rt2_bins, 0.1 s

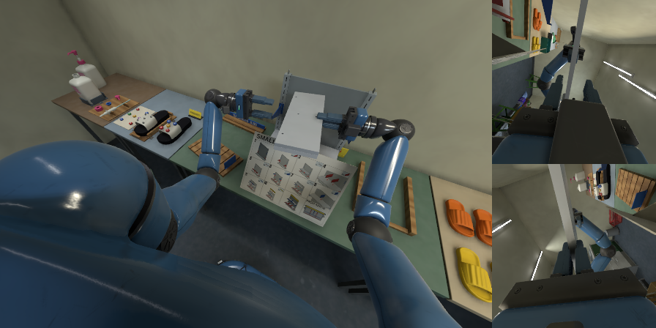R 621 37 404, -14 99 -5, -7 -6 -100, 12. L 597 211 402, 14 -99 4, 7 5 100, 42. Base. Camera 97 36 746, 54 29 -79, 48 -88 0

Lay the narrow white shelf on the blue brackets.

0 128 128 128 128 128 128 255 129 119 128 127 128 128 142 128 128 128
